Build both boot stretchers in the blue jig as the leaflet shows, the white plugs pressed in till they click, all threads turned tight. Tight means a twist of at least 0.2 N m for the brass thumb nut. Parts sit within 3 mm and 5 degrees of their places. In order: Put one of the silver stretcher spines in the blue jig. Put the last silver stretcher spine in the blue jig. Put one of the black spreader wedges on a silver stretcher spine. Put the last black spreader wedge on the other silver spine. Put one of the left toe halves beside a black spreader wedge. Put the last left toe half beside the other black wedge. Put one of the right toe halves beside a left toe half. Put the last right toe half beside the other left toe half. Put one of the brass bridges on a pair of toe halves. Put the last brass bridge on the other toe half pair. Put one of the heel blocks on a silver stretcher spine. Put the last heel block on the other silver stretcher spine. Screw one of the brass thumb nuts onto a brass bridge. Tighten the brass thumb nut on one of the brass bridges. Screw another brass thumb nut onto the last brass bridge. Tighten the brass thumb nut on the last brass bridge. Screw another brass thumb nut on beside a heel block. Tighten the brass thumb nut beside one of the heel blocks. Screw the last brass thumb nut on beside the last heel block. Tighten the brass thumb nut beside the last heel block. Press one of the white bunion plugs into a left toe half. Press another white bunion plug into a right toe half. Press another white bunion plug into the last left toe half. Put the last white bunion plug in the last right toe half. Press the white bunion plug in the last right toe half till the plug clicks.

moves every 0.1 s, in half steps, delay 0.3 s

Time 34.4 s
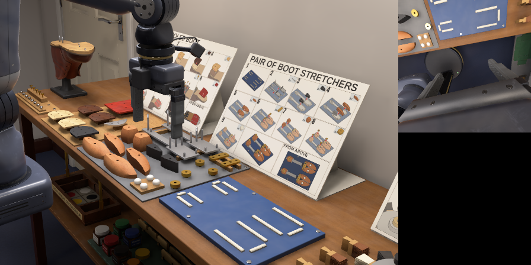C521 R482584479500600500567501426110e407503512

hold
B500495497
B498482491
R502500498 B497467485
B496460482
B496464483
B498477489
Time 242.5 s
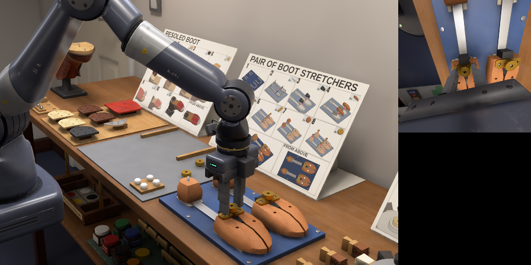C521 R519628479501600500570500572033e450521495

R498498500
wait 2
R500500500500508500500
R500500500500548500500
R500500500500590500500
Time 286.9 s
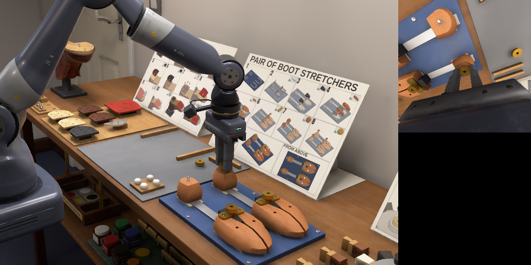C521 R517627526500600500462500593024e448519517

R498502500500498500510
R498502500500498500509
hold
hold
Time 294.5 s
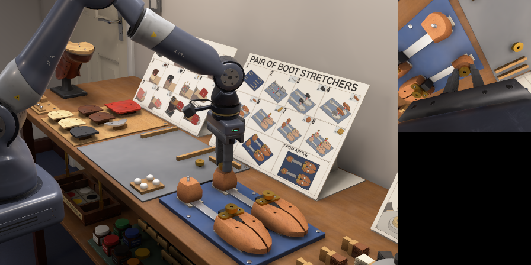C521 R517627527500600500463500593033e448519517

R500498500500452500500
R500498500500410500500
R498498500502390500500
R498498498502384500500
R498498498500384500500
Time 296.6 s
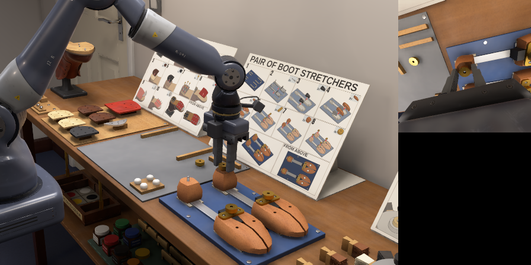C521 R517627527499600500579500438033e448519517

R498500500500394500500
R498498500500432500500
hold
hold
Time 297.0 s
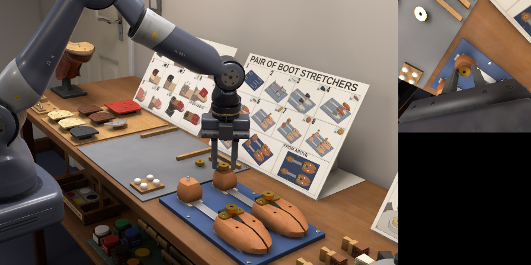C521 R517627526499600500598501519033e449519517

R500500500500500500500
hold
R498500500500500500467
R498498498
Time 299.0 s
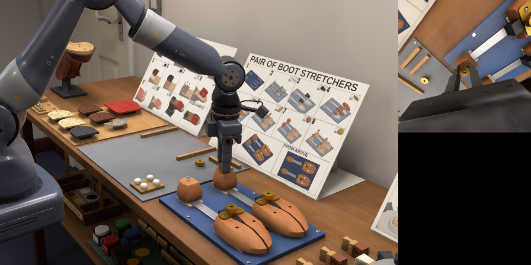C521 R517627526499600500491500400024e449519517

R498498500500610500500
R498498500502610500500
R498498500502610500500
R498498502500608500500
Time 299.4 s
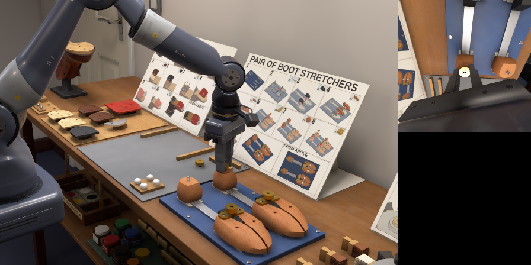C521 R517627526499600500429499429024e449519517

R498498502500610500500
R500498500500612500500
R500500498500604500500
R500500498500566500500
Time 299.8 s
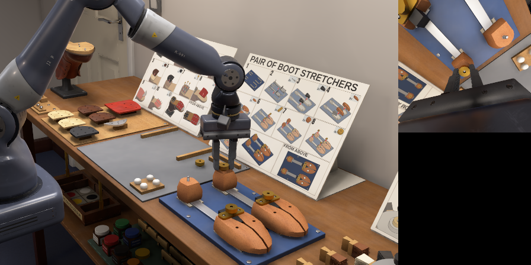C521 R517627527499600500400499502025e449519517

hold
hold
hold
R498500500500502498510
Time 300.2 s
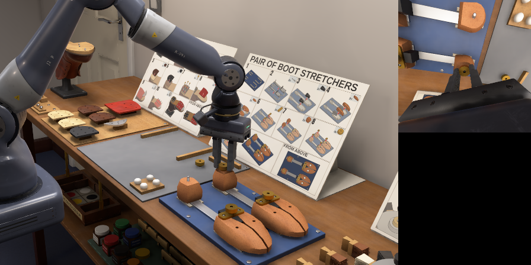C521 R517627527499600501413499548024e449519517

R498500500500502498509
R498498498500502500500
R500498498
hold
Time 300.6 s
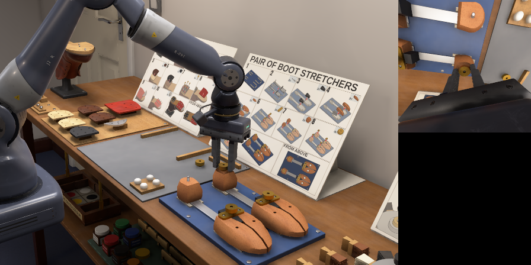C521 R517627527500600501413500549033e448519517

hold
hold
R498484500
R496470503500498500507
R493468509500484500500
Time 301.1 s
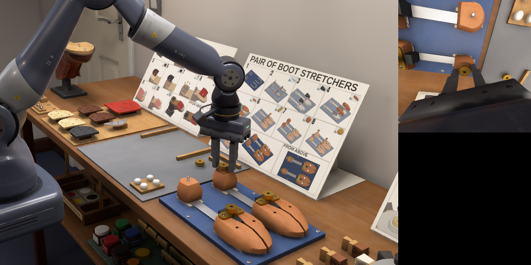C521 R517627526500600501413499550033e449519517

R491476518500466500500
R488490526500450500500
R487502531500438500500
R485508531500434500500
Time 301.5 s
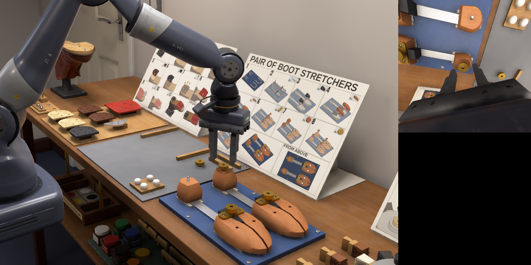C521 R516622529500600501408499538040e446517517

R485510533500432500500
R485510533500434500500
R486510535500434500500
R485510533500434500500
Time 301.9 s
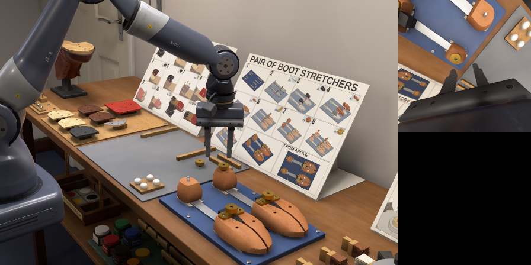C521 R513623535499600500400499492040e445517520

R485510533500434500500
R485510533500434500500
R485510533500434500500
R485510533500432502500
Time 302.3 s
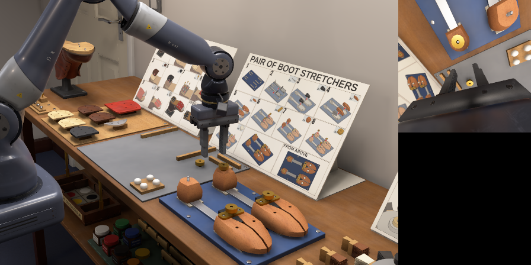C521 R511625543499600500417499445040e444517524

R485510533500434502500
R485510533502434500500
R483510533502434500500
R485508533500434500500
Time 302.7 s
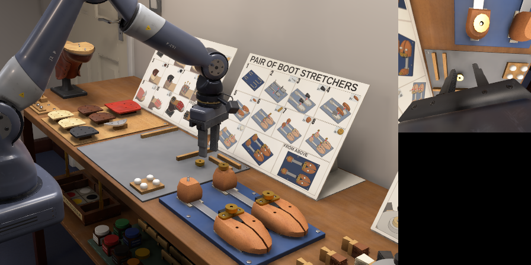C521 R507628551499600500459499409040e444518528

R487510531500436500500
R488510526500436500500
R489512520500444500500
R492520515500466500500
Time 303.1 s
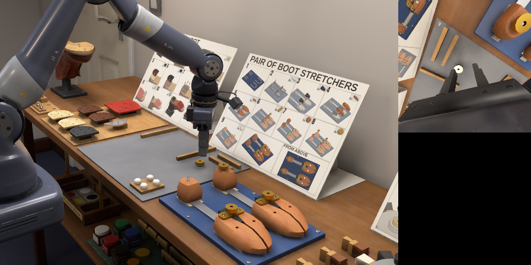C521 R505630558499600500502500400040e444519531

R494526511500488500500
R497518505
R498506500
hold
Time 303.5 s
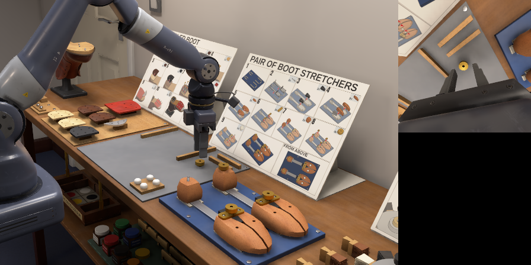C521 R503635561499600499528500404040e445520534

hold
R500504498
R500510498502498500500
R500518498
R500522498
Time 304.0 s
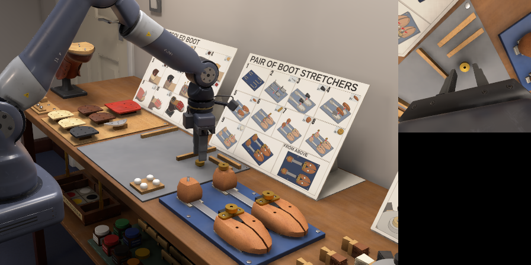C521 R503636562499600499528500404040e445521535

R500518498
R500512500
R498506500
hold
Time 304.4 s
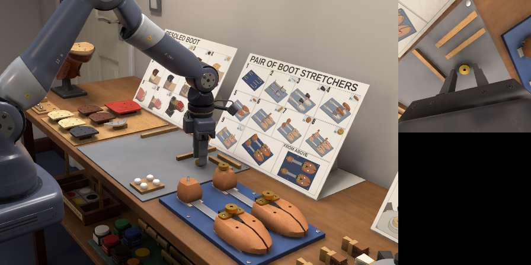C521 R503640561499600500529500404040e447523535

hold
R500498498500500500460
hold
hold
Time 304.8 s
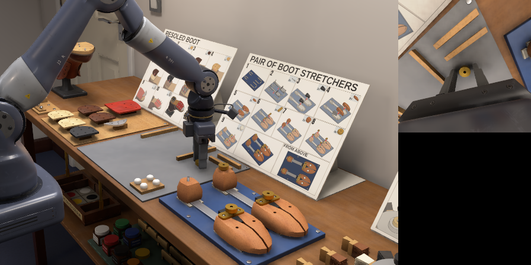C521 R503641562499600500529500404040e448523535

hold
hold
hold
hold
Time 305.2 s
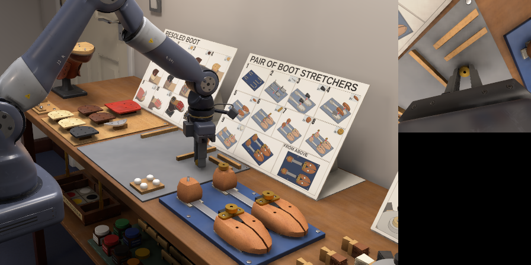C521 R503641562499600500529500404023e448523535

hold
R496486490
R495474481500496500500
R495472472500478500500
R495480470500456500500
R494484466500440500500
R494484464500434500500
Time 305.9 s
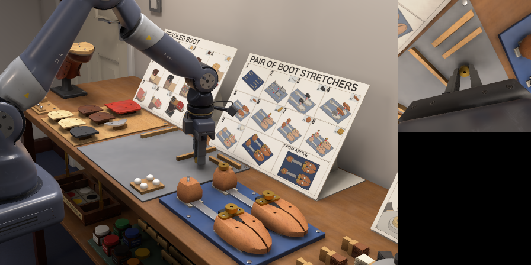C521 R502637558499600500536500407023e446520533

R493482459500432500500
R494480454500432500500
R492480451500432500500
R492480451500430500500
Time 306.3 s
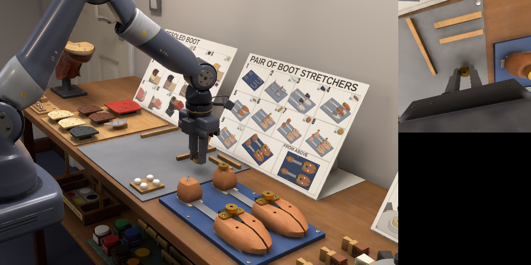C521 R501634551499600500574501433023e443517528

R492482451498430500500
R494482452498432500500
R492480451500430500500
R492478451500430500500
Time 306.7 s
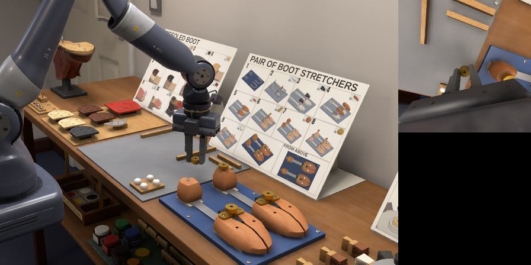C521 R500630540499600500598501478023e440514523

R492480451500432500500
R492482451500430500500
R494482452500430500500
R494480452498430500500
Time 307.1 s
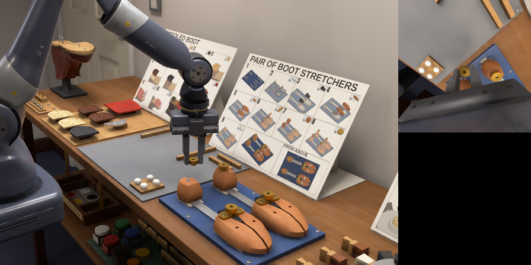C521 R498626530499600500596501529023e436511518

R493482457498432500500
R493484461500432500500
R495490468500434500500
R495494470500440500500
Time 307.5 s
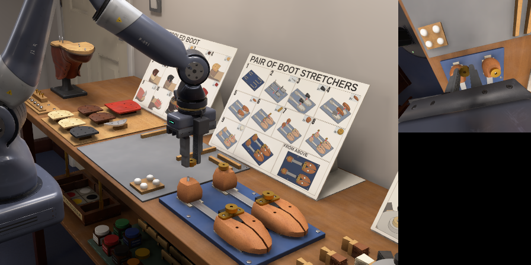C521 R497622520499600499568501573023e433508513

R495504472500464500500
R496514474500488500500
R497512484
hold
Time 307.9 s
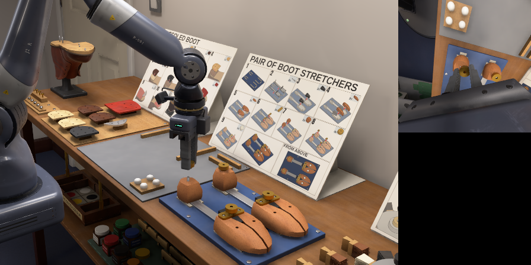C521 R496621513499600500534500594023e431508511

hold
hold
hold
R500504500
R500508500
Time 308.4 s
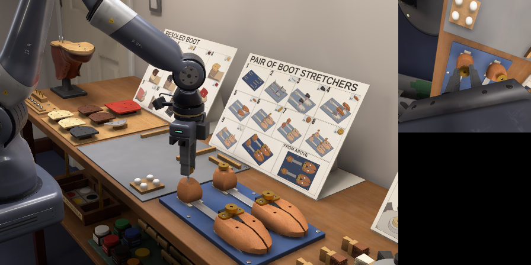C521 R496623511499600500533501594023e432508510

R500508500
R500508500
R500508500
R500508500500500498500
R500508500
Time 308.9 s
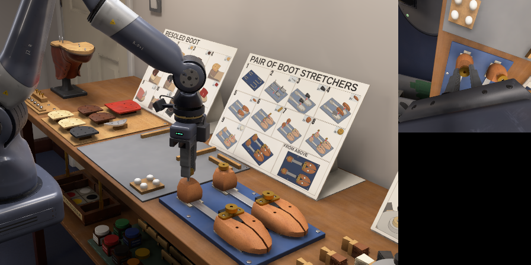C521 R496624511499600500534501594023e433509510

R500506500
R500504500
hold
hold
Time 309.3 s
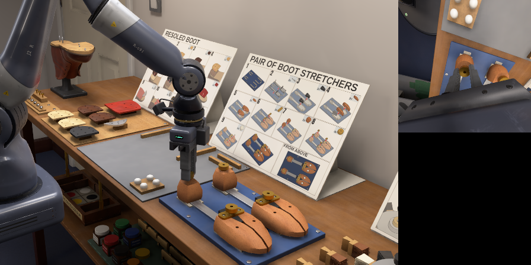C521 R496626511500600499534501594023e434509510

R500502500500548500500
R500502500500596500500
R500502500500616500500
R500502500500616500500
R500502500500618500500
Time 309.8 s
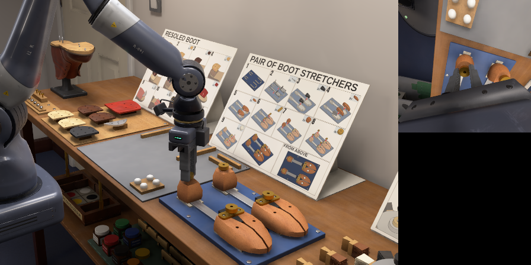C521 R496626511500600499555501583023e434509510

R500502500500618500500
R500502500500618500500
R500500500500620500500
R500500500500620500500
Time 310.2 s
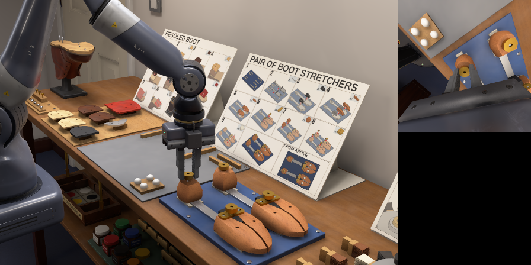C521 R496626511499600499600501502023e434509510

R500500500500616500500
R500500500500618500500
R500500500500618500500
R498500500500618500500
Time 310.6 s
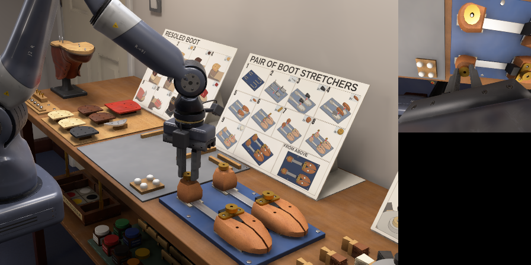C521 R496626511498600499565501424023e435510510

R498500502500618498500
R500500502500616500500
R500500502500618500500
R500500500500618498500
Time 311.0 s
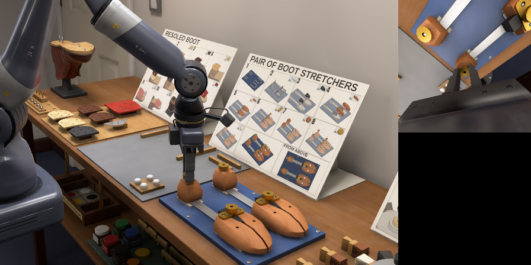C521 R496626511498600500484500401023e435509510

R500500500500618498500
R500500500500616498500
R500500500500616500500
R500500500500618500500
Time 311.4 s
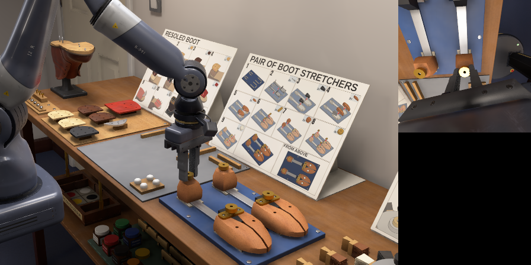C521 R496626511499600501414500449023e435509510

R500500500500616498500
R500500500500616500500
R502500500500618500500
R502500500500616500500
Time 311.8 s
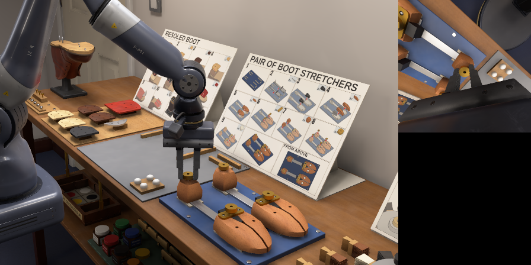C521 R496626511500600501403499523023e434509510

R502500500500608500500
R500500500500568500500
R500500500500526500500
hold
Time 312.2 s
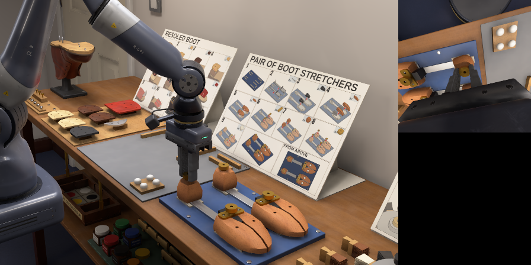C521 R496626511500600500454500589023e434509510

hold
R500500500500500500510
hold
hold
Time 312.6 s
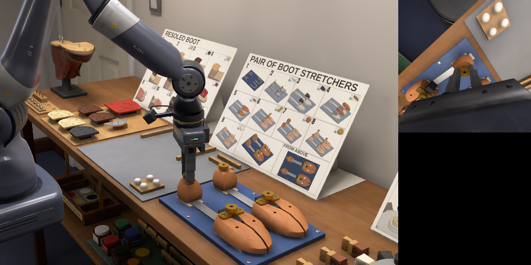C521 R496626511500600500473500596023e434509510

R500500500
R500500500500492500500
R500498500500452500500
R498498500500410500500
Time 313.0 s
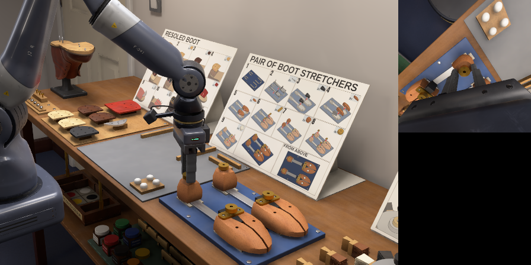C521 R496627511500600500473500596033e434509510

R498498500500392500500
R498500500502388500500
R500500500502386500500
R500500498500386500500
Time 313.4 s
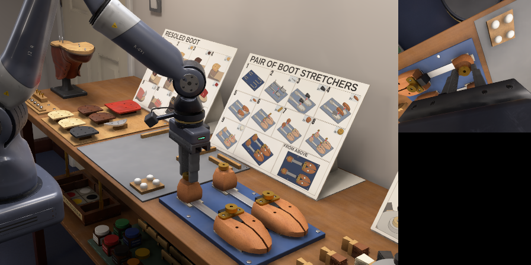C521 R496626511500600500434500575033e434509510

R500498498500388500500
R498498500500388500500
R498500500500386500500
R498500500500388500500
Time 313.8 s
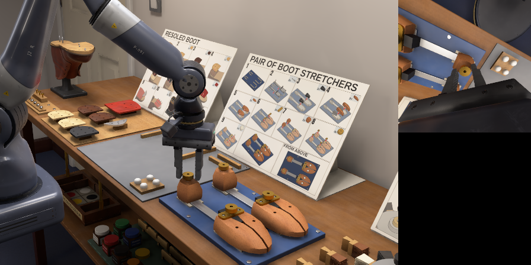C521 R496627511500600501400500501033e435509510

R500498500500386500500
R500498500500384500500
R500500498500386500500
R500500498500388500500
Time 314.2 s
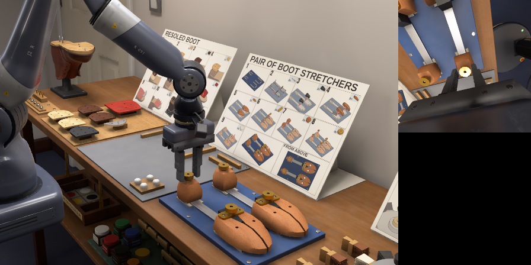C521 R496626511499600501441500419033e435509510

R500498500500386500500
R498498500500388500500
R498500500500388500500
R498500500500386500500
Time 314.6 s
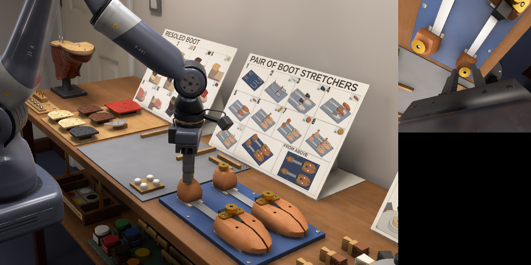C521 R496626511499600500511500401033e435509510

R500500500500386500500
R500498498500386500500
R500498498500386500500
R500498500500388500500
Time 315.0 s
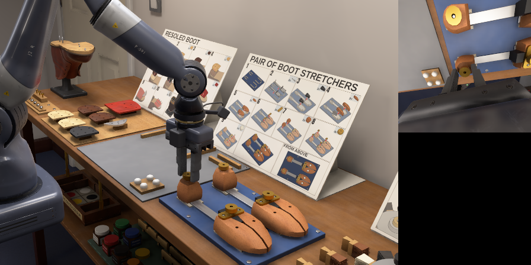C521 R496626511499600500587501451033e435509510

R500500500500386500500
R498500500500386500500
R498500500500388500500
R500498500500396500500
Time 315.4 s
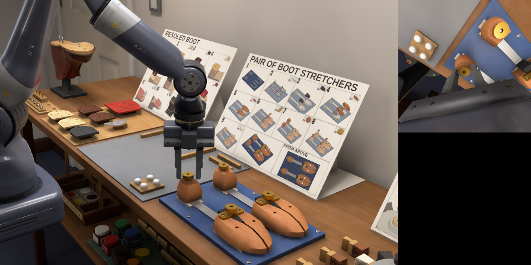C521 R496626511499600499597501523033e435509510

R500498498500434500500
R498498498500476500500
R498500500500496500500
hold
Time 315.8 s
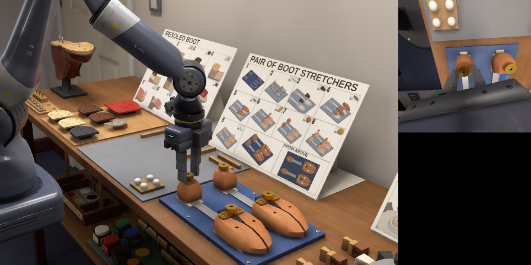C521 R496626511500600499553501585033e434509510

hold
hold
R500498498500500500467
hold
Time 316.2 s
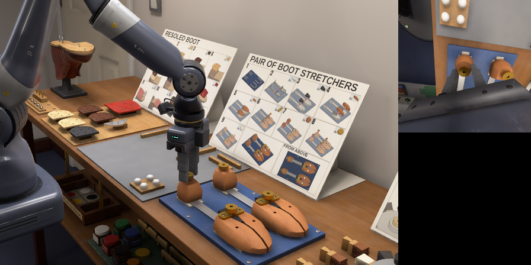C521 R496626511500600499549501587033e434509510

hold
hold
hold
hold
R500500500500526500500
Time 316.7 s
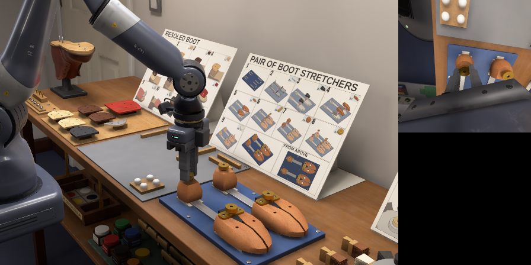C521 R496626511500600499549501587023e434509510

R500500500500570500500
R500500500500602500500
R500500500500612500500
R500500502500612500500
R500500502500612500500
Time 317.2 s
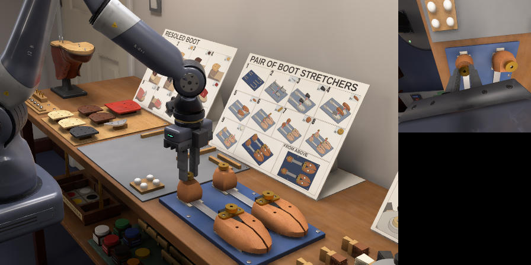C521 R496626511499600499587501549023e434509510

R500500502500614500500
R500500500500614500500
R500500500502614498500
R500500500502614498500
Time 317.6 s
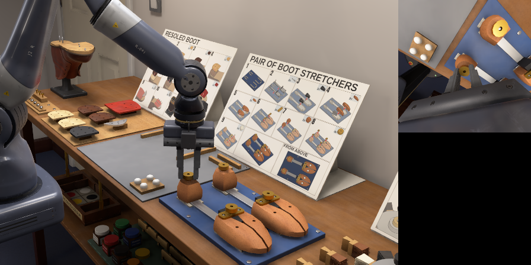C521 R496626511498600499594501467023e435509510

R500500502500614500500
R502500502500614500500
R500500500502612500500
R500500500502614498500
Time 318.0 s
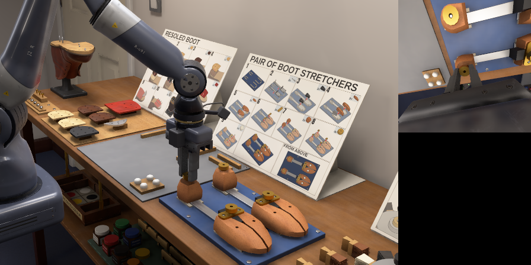C521 R496626511498600500547501412023e435509510

R502500500500614500500
R502500500500612500500
R500500500500614500500
R500500500500614498500
